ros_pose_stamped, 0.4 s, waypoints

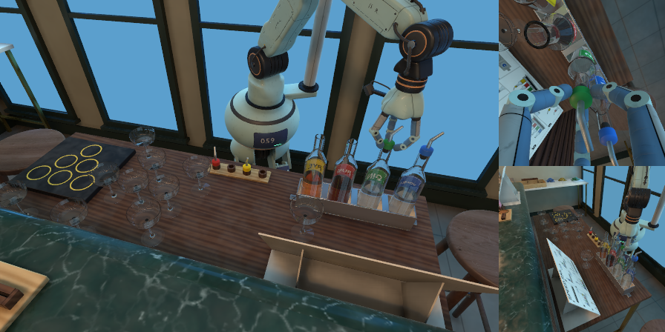R 514 177 266, 1 -1 -100, 1 100 -1, 26, tips 0 -23 145, 18 10 145, -18 10 145. Base. Camera 1044 -299 714, -75 16 -64, 21 98 -1
pose: {position: {x: 0.5137, y: 0.1773, z: 0.2664}, orientation: {x: 0.004, y: 1.000, z: -0.003, w: 0.005}}
gripper: {position: 0.0264}
thumb: {thumb_x: 0.0000, thumb_y: -0.0225, thumb_z: 0.1448}
index: {index_x: 0.0180, index_y: 0.0103, index_z: 0.1449}
middle: {middle_x: -0.0175, middle_y: 0.0104, middle_z: 0.1451}
base: {forward: 0.0000, left: 0.0000, turn_left: 0.000}

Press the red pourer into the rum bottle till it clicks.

pose: {position: {x: 0.5138, y: 0.1773, z: 0.2678}, orientation: {x: 0.004, y: 1.000, z: -0.003, w: 0.005}}
gripper: {position: 0.0376}
thumb: {thumb_x: 0.0000, thumb_y: -0.0285, thumb_z: 0.1452}
index: {index_x: 0.0250, index_y: 0.0143, index_z: 0.1458}
middle: {middle_x: -0.0250, middle_y: 0.0143, middle_z: 0.1459}
base: {forward: 0.0000, left: -0.0001, turn_left: 0.000}
